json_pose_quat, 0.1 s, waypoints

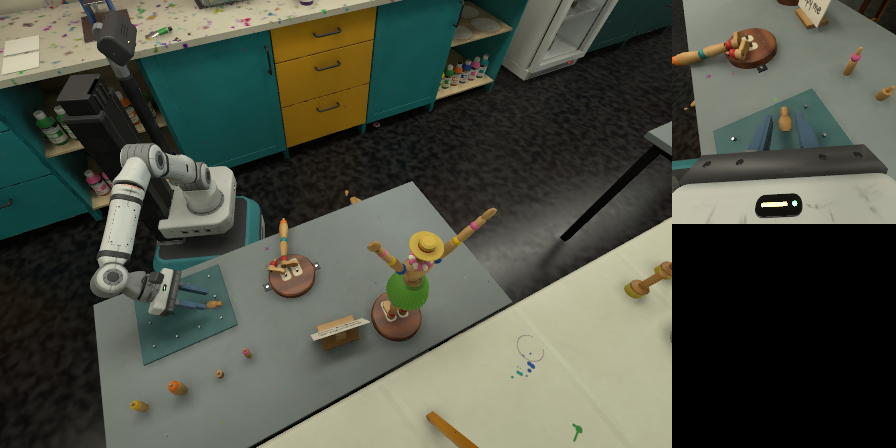R 208 -616 775, 77 -3 -64, -4 -100 -1, 33. Base. Camera 525 -1020 1662, 7 57 -82, 99 -11 1
{"arm": {"position": [0.208, -0.616, 0.775], "rotation": [0.006, 0.905, -0.019, 0.424], "gripper": 0.033}, "base": [0.000, 0.000, 0.000]}

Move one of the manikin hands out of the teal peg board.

{"arm": {"position": [0.235, -0.616, 0.752], "rotation": [0.010, 0.908, -0.019, 0.419]}, "base": [0.001, 0.000, 0.001]}
